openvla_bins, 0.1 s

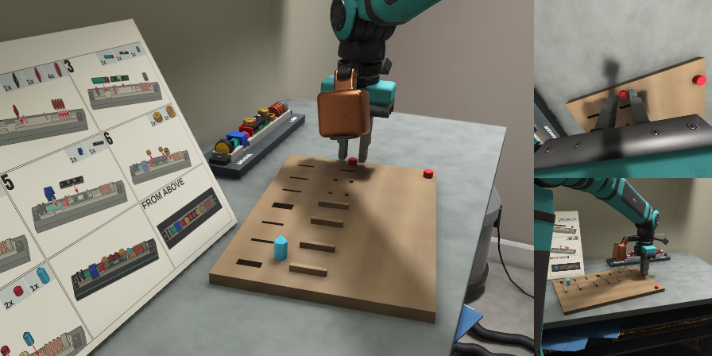R 143 -42 899, -1 92 40, 92 16 -35, 23. Camera 358, 1 -92 -40

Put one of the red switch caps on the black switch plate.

128 128 128 128 128 128 52
